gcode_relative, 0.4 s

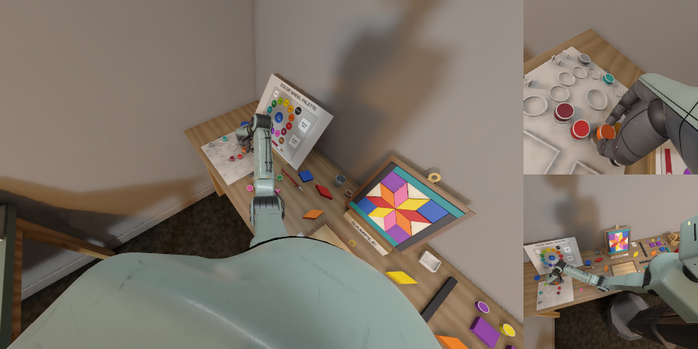R 618 448 52, -1 0 -100, 41 91 -1, 13, tips 19 33 148, 21 76 150, 9 54 75, -14 51 67. Base. Camera 93 37 765, 49 29 -82, 51 -86 0

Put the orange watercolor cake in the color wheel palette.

G91 G1 X3.3 Y1.8 Z-12.1 A-0.5 B0.2 C0.5 S0.0
